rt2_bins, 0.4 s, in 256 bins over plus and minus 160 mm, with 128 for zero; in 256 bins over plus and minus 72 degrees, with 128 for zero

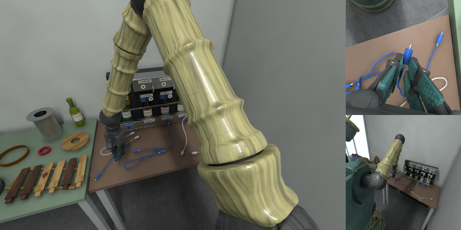R 677 -200 130, -1 6 -100, 86 50 2, 14. Base. Head -42 37. Camera 114 -59 762, 59 -53 -60, -67 -74 0

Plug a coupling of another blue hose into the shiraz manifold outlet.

0 123 67 133 129 126 72 255 128 128 128 128 128
